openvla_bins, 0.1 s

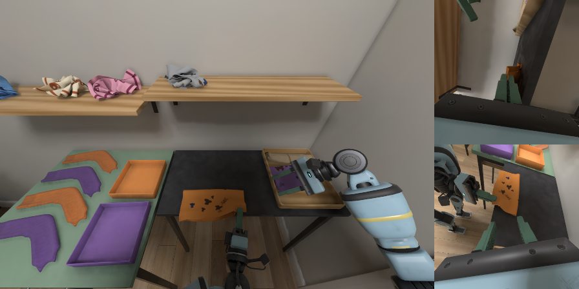R 216 144 511, -74 46 48, -27 -87 41, 45. L 86 255 547, 17 -70 69, -1 70 71, 3. Base. Head 0 42. Camera 596, 0 -74 -67

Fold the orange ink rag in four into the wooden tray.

127 126 130 123 127 127 104 125 121 125 122 130 130 9 128 128 128 128 128
